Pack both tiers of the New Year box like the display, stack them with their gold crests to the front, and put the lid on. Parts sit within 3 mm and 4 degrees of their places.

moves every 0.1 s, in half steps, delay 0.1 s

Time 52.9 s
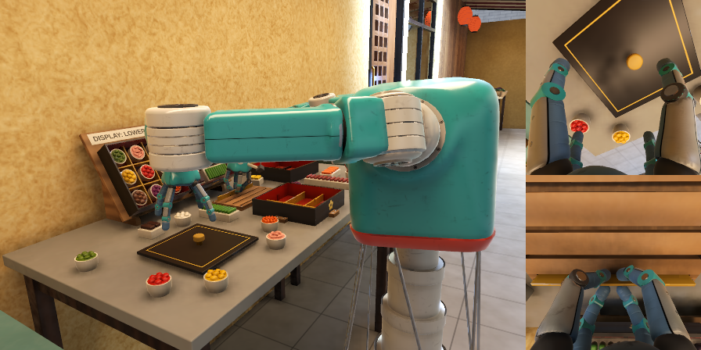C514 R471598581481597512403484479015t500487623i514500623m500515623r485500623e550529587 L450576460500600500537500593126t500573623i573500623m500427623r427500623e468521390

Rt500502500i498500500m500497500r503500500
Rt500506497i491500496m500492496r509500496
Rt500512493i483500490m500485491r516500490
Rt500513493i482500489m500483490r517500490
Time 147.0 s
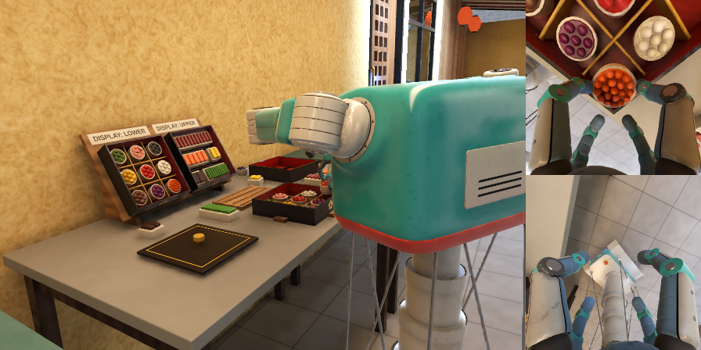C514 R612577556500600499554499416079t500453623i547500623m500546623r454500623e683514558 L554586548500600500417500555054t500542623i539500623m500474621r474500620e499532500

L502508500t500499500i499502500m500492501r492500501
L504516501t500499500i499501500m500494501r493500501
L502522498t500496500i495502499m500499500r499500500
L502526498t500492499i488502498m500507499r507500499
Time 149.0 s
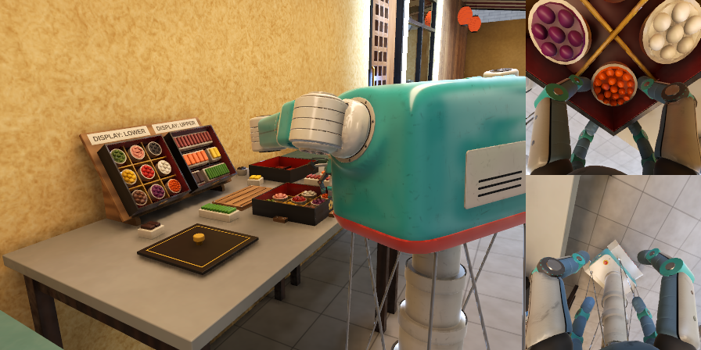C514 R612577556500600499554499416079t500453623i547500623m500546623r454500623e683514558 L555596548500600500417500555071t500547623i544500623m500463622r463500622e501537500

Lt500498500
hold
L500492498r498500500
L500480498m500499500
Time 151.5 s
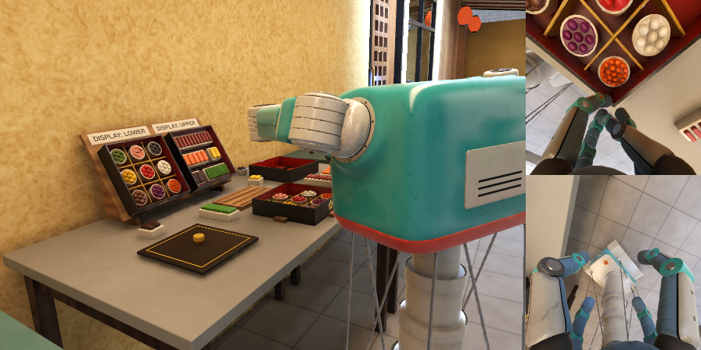C514 R612577556500600499554499416079t500453623i547500623m500546623r454500623e683514558 L555583548500600500417500555000t500483616i509500619m500479624r489500618e500530501

Lt500518509i511500479m500503472r492500482
Lt500509504m500499487
Lt500502500i504500497m500498495r496500498
Lt500500499r498500497
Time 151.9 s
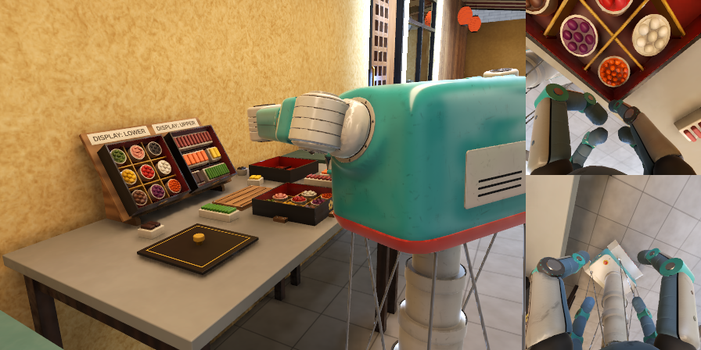C514 R612577556500600499554499416079t500453623i547500623m500546623r454500623e683514558 L555583548500600500417500555007t500501624i518500592m500481592r482500594e500530501

Lt500501498i493500502r508500502
Lt500514503m500500499r507500502
Lt500516503i492500502r508500502
Lt500515503i492500502m500501500r508500502
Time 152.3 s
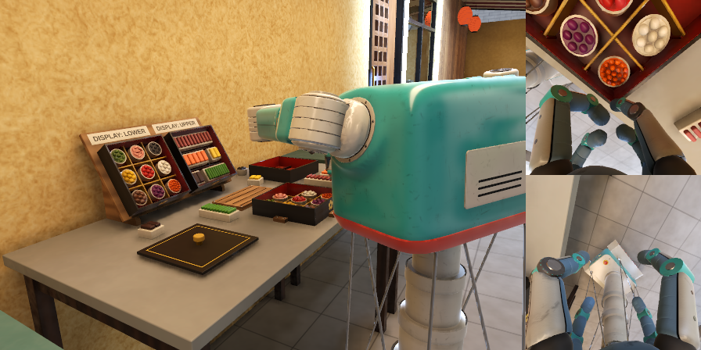C514 R612577556500600499554499416079t500453623i547500623m500546623r454500623e683514558 L555583548500600500417500555014t500507624i514500593m500480591r486500595e500530501

Lt500523504i492500501r508500501
Lt500537504i492500501r508500501
Lt500538502i492500501r508500501
Lt500534497i492500500r508500500
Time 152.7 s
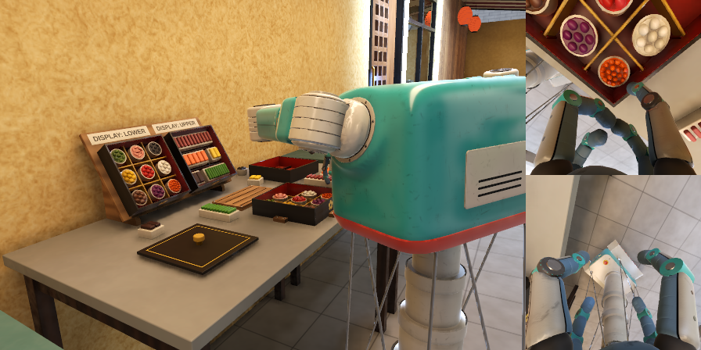C514 R612577556500600499554499416079t500453623i547500623m500546623r454500623e683514558 L555583548500600500417500555046t500540630i506500596m500481591r494500597e500530501

Lt500527493i492500500r508500500
Lt500519493i492500500r508500500
Li492500500r508500500
Li492500500r508500500
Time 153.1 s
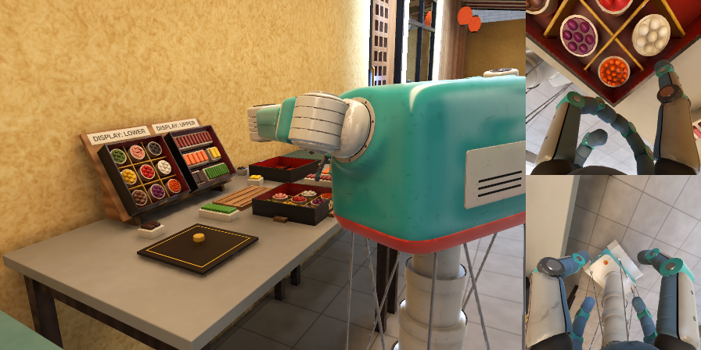C514 R612577556500600499554499416079t500453623i547500623m500546623r454500623e683514558 L555583548500600500417500555078t500572624i505500604m500481591r495500604e500530501

Li492500500r508500500
L500490498i492500500r508500500
L498478498500502500500i492500500r508500500
L487470493500504500500t500501500i493500500r507500501
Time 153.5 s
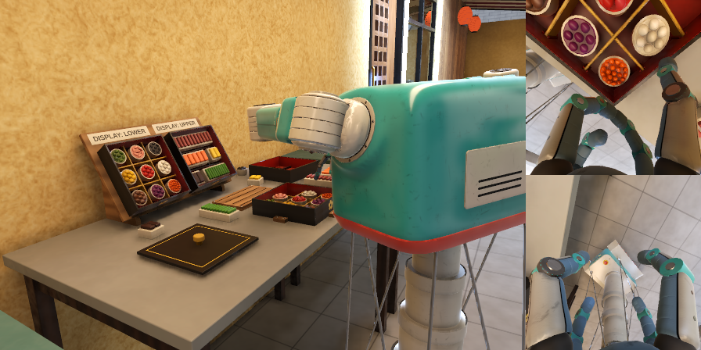C514 R612577556500600499554499416079t500453623i547500623m500546623r454500623e683514558 L555582548500600500417500555080t500575622i505500610m500481591r496500611e499529501

L470470488500508500500i494500501r505500501
L460476484500510502500i495500501r504500502
L463488482500512500500i496500502r502500502
L454496476500516500500i498500502r501500503
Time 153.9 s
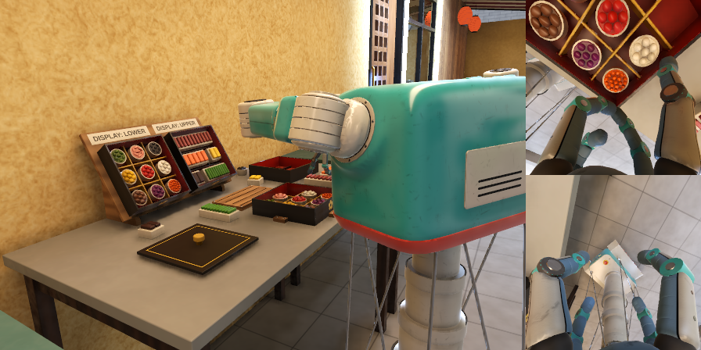C514 R612577556500600499554499416079t500453623i547500623m500546623r454500623e683514558 L548576545500600500420500561082t500576622i505500616m500481591r495500617e494526499

L429498467500520500500i500500503r500500503
L405498458500526500500i501500503r499500503
L387498452500534500500i502500503r498500503
L382498449500536500500i503500503
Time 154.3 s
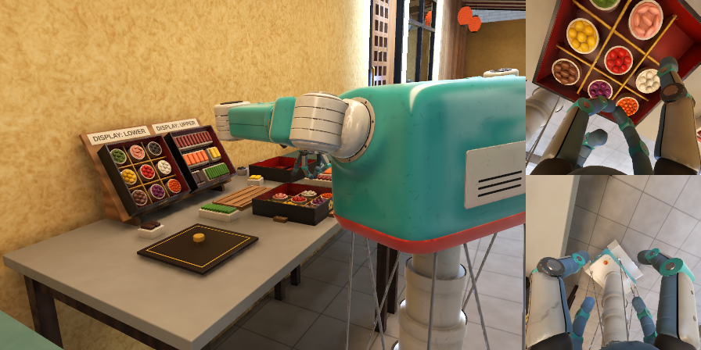C514 R612577556500600499554499416079t500453623i547500623m500546623r454500623e683514558 L531576538500600500433500574082t500576622i506500620m500481591r493500621e479527491

L384496448500534500500
L399496455500530500500
L419498465500524502500
L442498474498518502500
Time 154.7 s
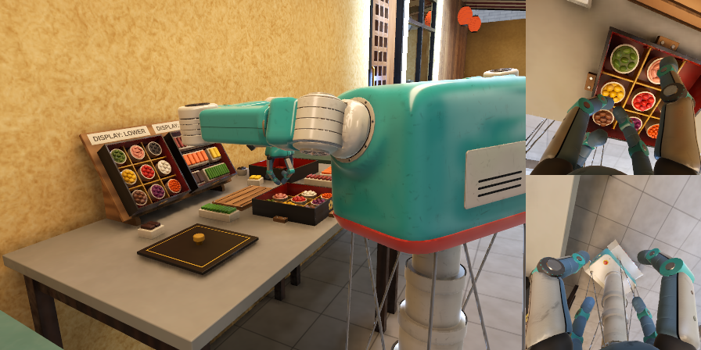C514 R612577556500600499554499416079t500453623i547500623m500546623r454500623e683514558 L507576528500600500452500588082t500576622i508500623m500481591r492500623e461526474

L457496481498514500500
L453498478500514500500
L435498470500520500500
L410496461500526500500
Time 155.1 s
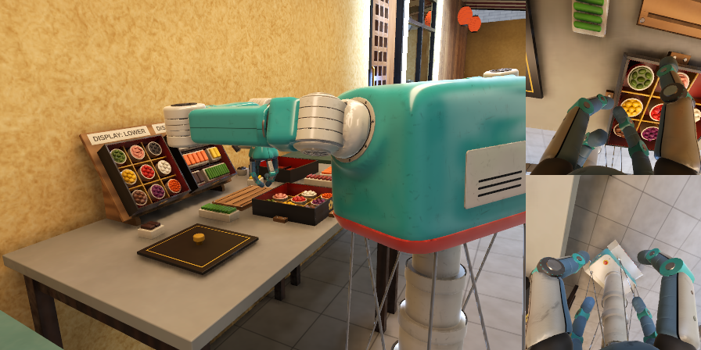C514 R612577556500600499554499416079t500453623i547500623m500546623r454500623e683514558 L495576523500600500464500593082t500576622i508500623m500481591r492500623e455525465

L393496453500532500500
L395498454500532500500
L410498461502526500500
L431498469500520502500
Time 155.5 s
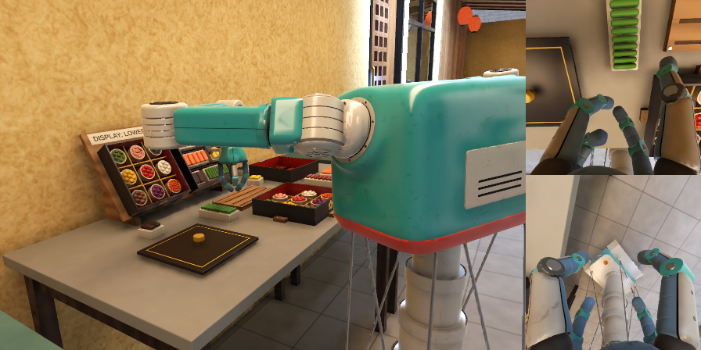C514 R612577556500600499554499416079t500453623i547500623m500546623r454500623e683514558 L473576514500600500486500599082t500576622i508500623m500481591r492500623e448523448

L453498478500516502500
L455496481500514500500
L440496473500518500500
L417496465500524500500
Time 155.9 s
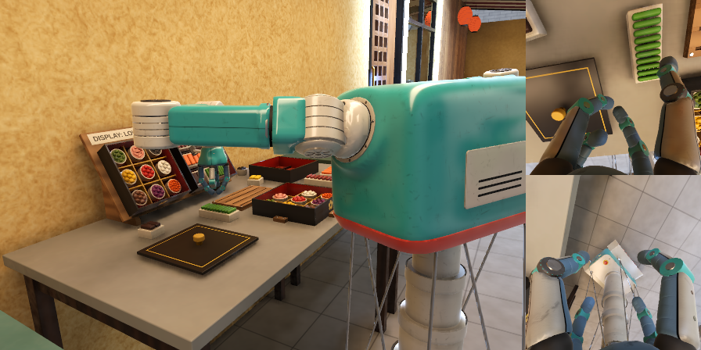C514 R612577556500600499554499416079t500453623i547500623m500546623r454500623e683514558 L460576509500600500498500600082t500576622i508500623m500481591r492500623e446521439

L395498454500530500500
L382498449500536500500
L378498446500538500500
L382502449500536500500
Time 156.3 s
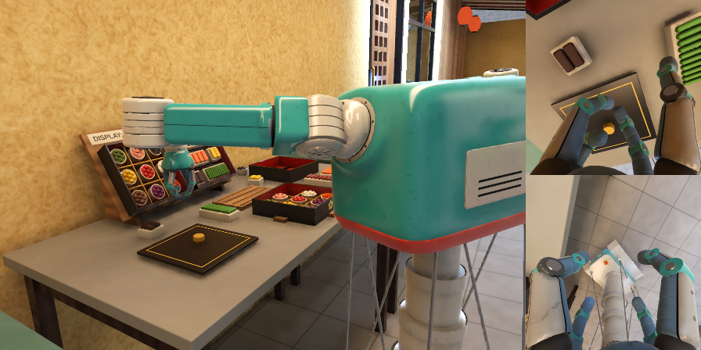C514 R612577556500600499554499416079t500453623i547500623m500546623r454500623e683514558 L436576499500600499522500597082t500576622i508500623m500481591r492500623e445519428

L389512453502534502500
L410530459502528502500
L439552471500520502500
L466558485500512500500
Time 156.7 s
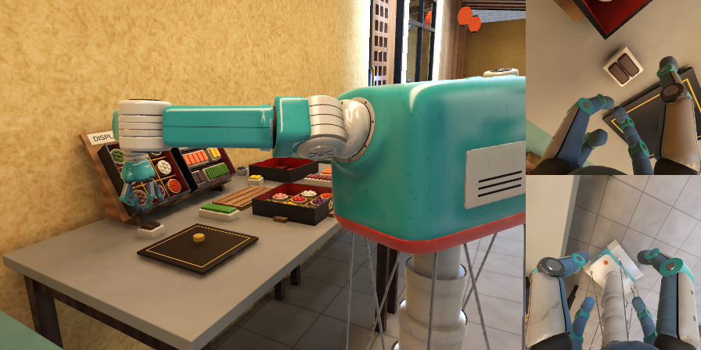C514 R612577556500600499554500416079t500453623i547500623m500546623r454500623e683514558 L414582490500600500543500590082t500576622i508500623m500481591r492500623e445521424

L487544495
L498524498
L502508498500500502500
hold
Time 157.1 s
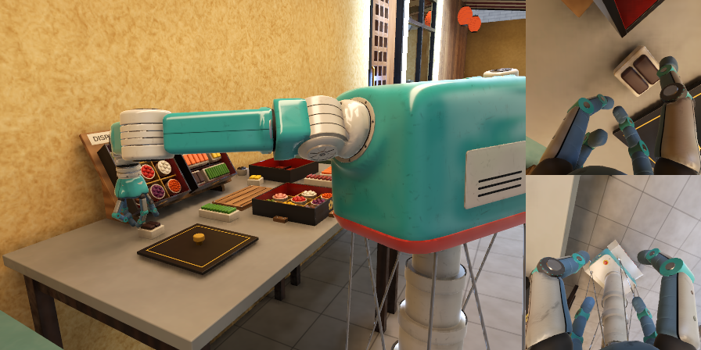C514 R612577556500600499554499416079t500453623i547500623m500546623r454500623e683514558 L411591489500600500547500588081t500576622i508500623m500481591r492500623e445525425

hold
hold
L507504506
L512510513
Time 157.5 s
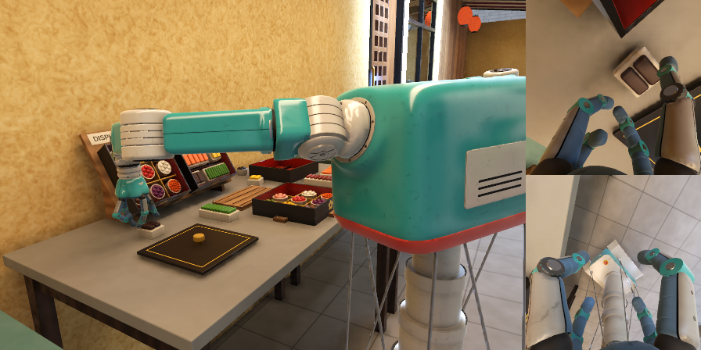C514 R612577556500600499554499416079t500453623i547500623m500546623r454500623e683514558 L411591489500600500547500588081t500576622i508500623m500481591r492500623e445525425

L508518510
L504522503
L497518493
L493508484
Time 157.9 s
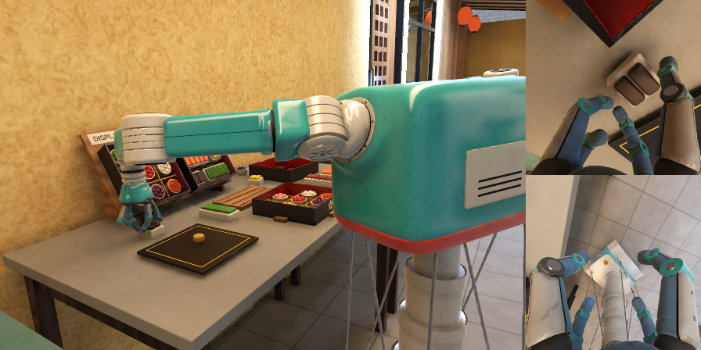C514 R612577556500600499554499416079t500453623i547500623m500546623r454500623e683514558 L413595491500600500547500588081t500576622i508500623m500481591r492500623e445527427

L490500480
L488498477t500501499
L489498475
L489496475
